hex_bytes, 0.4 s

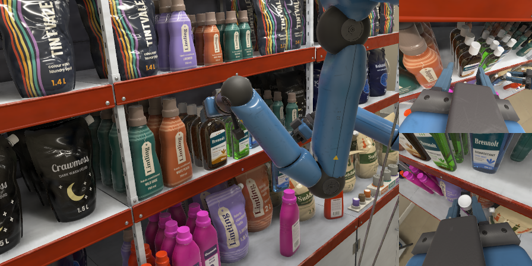R 260 442 1235, -75 64 16, 21 0 98, 31. L 21 254 1041, -24 45 86, 96 0 27, 56. Base. Camera 810, -2 28 96, 100 8 0

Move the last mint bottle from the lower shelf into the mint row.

BC281854D8737FB785D58800800800800800800675800800800
